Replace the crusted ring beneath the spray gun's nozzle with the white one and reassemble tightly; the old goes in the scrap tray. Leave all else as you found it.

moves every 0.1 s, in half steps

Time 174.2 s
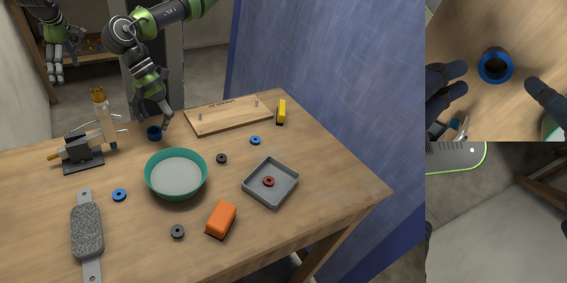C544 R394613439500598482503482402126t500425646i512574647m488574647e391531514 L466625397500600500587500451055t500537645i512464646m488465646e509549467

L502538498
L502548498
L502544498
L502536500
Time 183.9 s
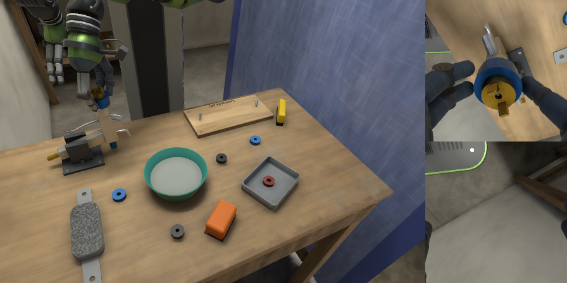C544 R394613439500598482503482402126t500425646i512574647m488574647e391531514 L441595381500600501501501400045t500532645i512470646m488470646e502550459

L500498498498364500500i500498500m500498500
L498498498498364500500t500497500i500504500m500504500
L500498498498362498500t500496500
L500498500500370498500t500496500i500504500m500505500
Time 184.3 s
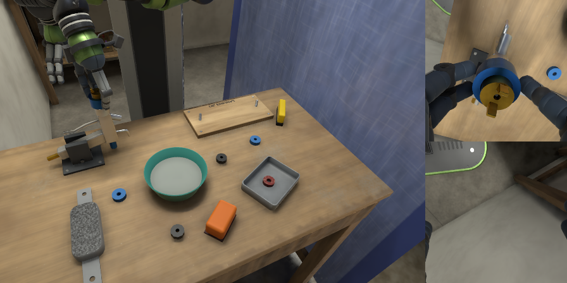C544 R394613439500598482503482402126t500425646i512574647m488574647e391531514 L440595381499600500574500433041t500530645i512472646m488473646e493548452

L500498500500410498500t500499500i500504500m500504500
L500498500500454498500t500501500i500504500m500501500
Li500504500m500499500
L502498502500496500500t500495499i500502499m500503499
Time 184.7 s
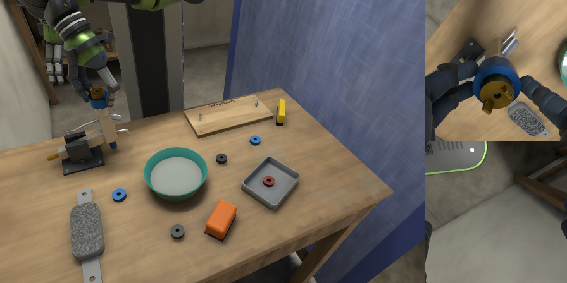C544 R394613439501598482503482402126t500425646i512574647m488574647e391531514 L440595381501600500591499458040t500531645i512475647m488474646e487547447

Lt500490498i500506498m500507498
Lt500486497i500509498m500510498
L502500500500508500500t500486496i500510497m500510497
L500500502500546500500t500483495i500513496m500513497
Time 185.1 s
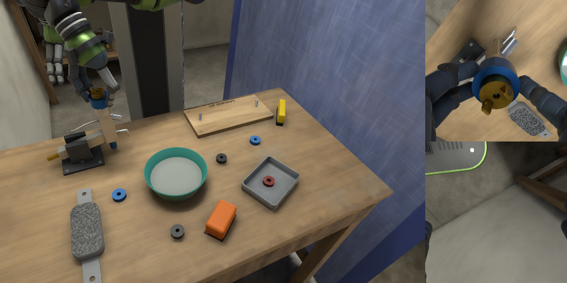C544 R394613439500598482503482402126t500425646i512574647m488574647e391531514 L440595381500600500590500457036t500528645i512475646m488475646e487547447

L500500502500588500500t500483495i500514496m500514496
L500498502500618502500t500482494i500515496m500515496
L502498502500630502500t500479493i500517495m500517495
L502498502500632500500t500476491i500519494m500519494
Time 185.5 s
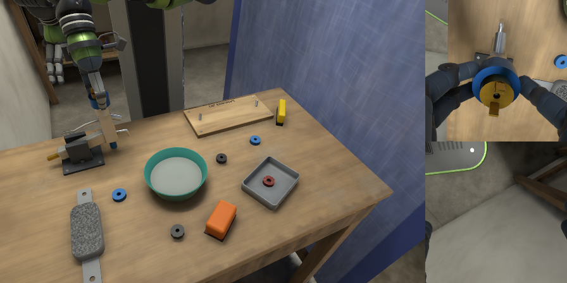C544 R394613439500598482503482402126t500425646i512574647m488574647e391531514 L440595381500600501541501409035t500528645i512476646m488476646e495549453

L500498502498632500500t500473490i500521493m500521493
L500498502498632502500
L500498502498626502500t500480493i500516495m500516495
L500498500498590502500t500493498i500505499m500505499
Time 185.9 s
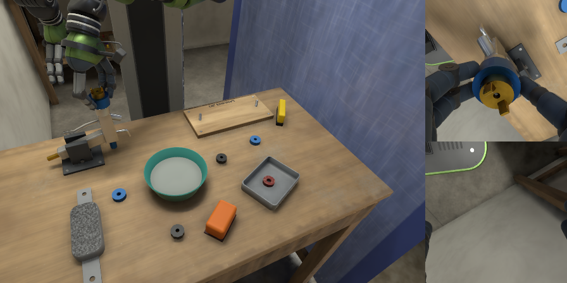C544 R394613439500598482503482402126t500425646i512574647m488574647e391531514 L440595381501600500466501406035t500528645i512476646m488476646e503550460

L500498500498540502500t500501500i500499500m500499500
L500500502500472502500t500502500i500498500m500498500
L500500502500418502500t500503500i500497500m500497500
L500500502500384500500t500504500i500496500m500496500
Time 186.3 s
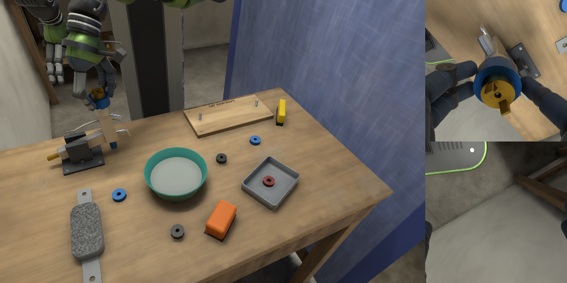C544 R394613439500598482503482402126t500425646i512574647m488574647e391531514 L440595381500600501484501401042t500532645i512473646m488473646e503550461

L500500500500370500500t500505500i500494500m500494500
L500498498498366500500t500504501
L500498498498366500500t500497501i500505500m500504500
L500498498498366498500i500505500m500504500
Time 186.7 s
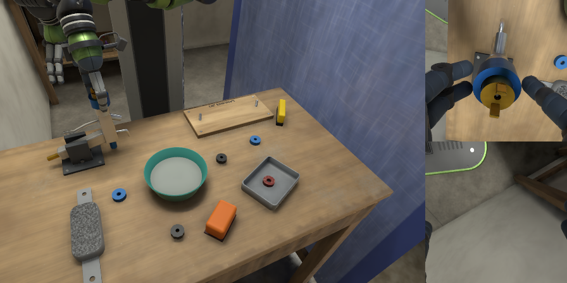C544 R394613439500598482503482402126t500425646i512574647m488574647e391531514 L440595381499600500551501414048t500535645i512469647m488469646e495549454

L500498500500374498500t500495500i500505500m500504500
L500498500500410498500t500495500i500505500m500504500
Lt500498500i500505500m500504500
Lt500501500i500499500m500504500
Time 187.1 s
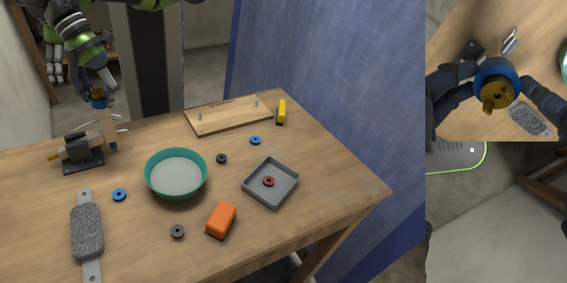C544 R394613439501598482503482402126t500425646i512574647m488574647e391531514 L440595381500600500590500457038t500530646i512475647m488475646e488547447

L502498502500504500500t500499500i500501500m500499500
L502498502500544500500t500488497i500509498m500507499
L502500502500588500500t500479493i500516495m500513496
L502500502500618500500t500479493i500516495m500515496
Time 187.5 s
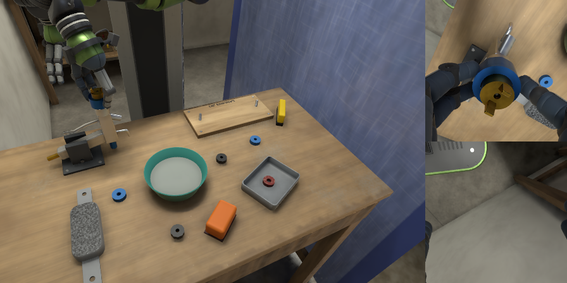C544 R394613439501598482503482402126t500425646i512574647m488574647e391531514 L440595381500600500573500431035t500528645i512476647m488476646e490548449

L502498502500630500500t500479493i500517495m500515495
L502498502500632500500t500477492i500519494m500517495
L502498502500634502500t500474490i500521492m500519493
L502498502498634502500t500473489i500522492m500520493
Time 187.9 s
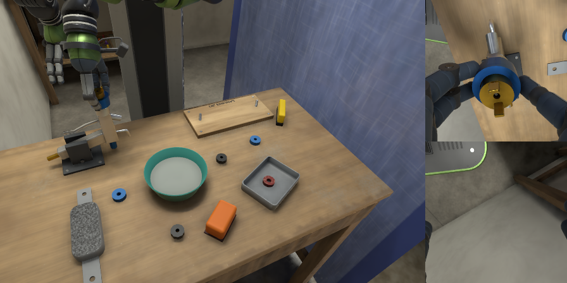C544 R394613439501598482503482402126t500425646i512574647m488574647e391531514 L440595381501600502502502400035t500528645i512476646m488476646e499549457

L502498502498626502500t500479493i500517495m500515495
L500498500498588502500t500493499i500506499m500505499
L500498500498540502500t500501500i500499500m500499500
L502498502500472502500t500502500i500498500m500498500
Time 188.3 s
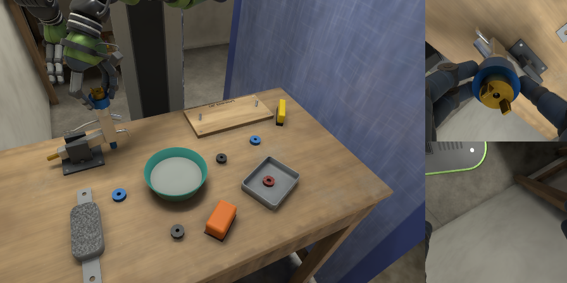C544 R394613439500598482503482402126t500425646i512574647m488574647e391531514 L440595381501600500458500409038t500530645i512474647m488474646e503550461

L502500502500418502500t500503500i500497500m500497500
L500500500500382502500t500504500i500496500m500496500
L500500500498370500500t500505500i500494500m500494500
L498498498498366500500t500504500i500495500m500495500
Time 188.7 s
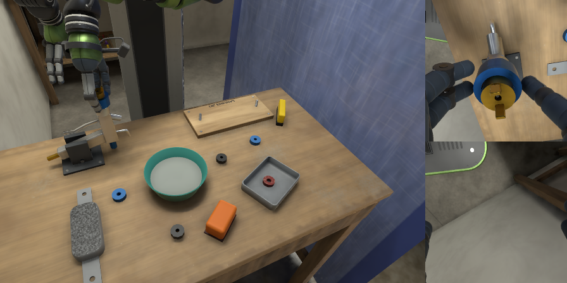C544 R394613439500598482503482402126t500425646i512574647m488574647e391531514 L441595381500600501523501403048t500535645i512469647m488470646e500549458

L498498500498366498500t500496500i500505500m500505500
L498498498498366498500t500495500i500505500m500505500
L500498500500374498500i500505500m500505500
L500496500500412498500t500496500i500506500m500505500
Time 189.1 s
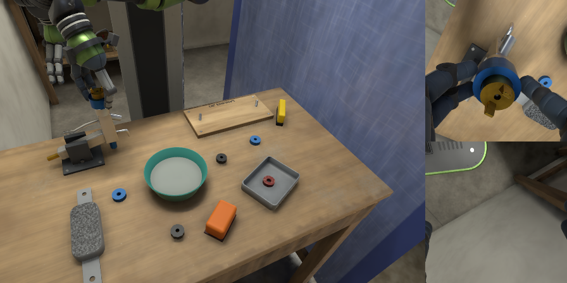C544 R394613439500598482503482402126t500425646i512574647m488574647e391531514 L440595381500600500580500440041t500531645i512473647m488474646e490548449

L502498500t500496500
L502498500500486500500t500496499i500504499m500503499
Lt500486496i500511496m500510497
Lt500476491i500519493m500518494
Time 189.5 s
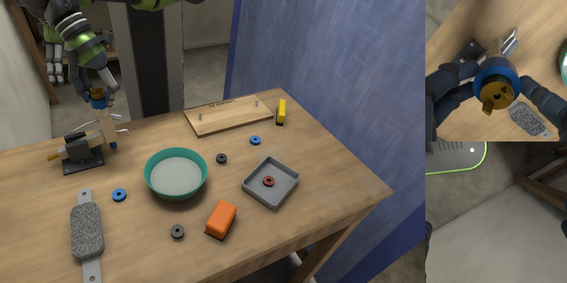C544 R394613439500598482503482402126t500425646i512574647m488574647e391531514 L440595381500600500590500457036t500529645i512476647m488476646e488547447

L502498500500508500500t500473490i500522492m500521493
L502498502500544500500t500473490i500522492m500521493
L500498502500586500500i500523492
L500498502500618500500
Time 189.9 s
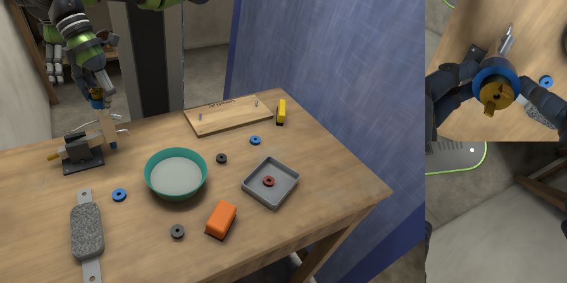C544 R394613439501598482503482402126t500425646i512574647m488574647e391531514 L440595381500600500579500438035t500528644i512476647m488476646e490548449

L502498502500630500500
L502498502498632500500
L502498502498632502500
L502498502498632502500
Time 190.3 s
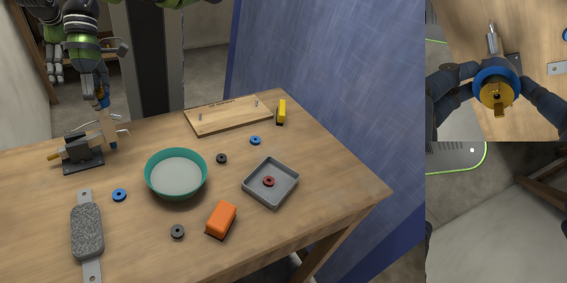C544 R394613439501598482503482402126t500425646i512574647m488574647e391531514 L440595381501600501502501400035t500528644i512476647m488476646e499549457

L500498502498624502500t500480494i500517495m500516495
L500498500498588502500t500493499i500506499m500506499
L500498500498540502500t500501500i500499500m500499500
L500498502500472502500t500502500i500498500m500498500
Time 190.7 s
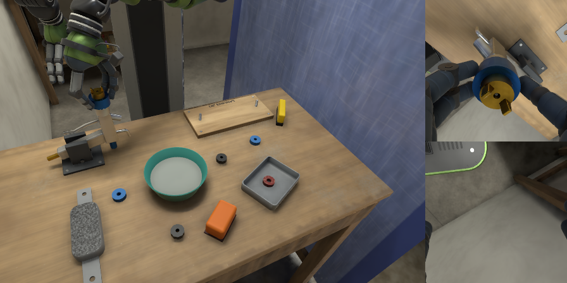C544 R394613439500598482503482402126t500425646i512574647m488574647e391531514 L440595381500600500457500410037t500529645i512475647m488475647e504550461

L500500502500418500500t500503500i500497500m500497500
L500500500500384500500t500503500i500496500m500496500
L500500500500370500500t500505500i500493500m500494500
L500498498498366500500t500505501m500495500
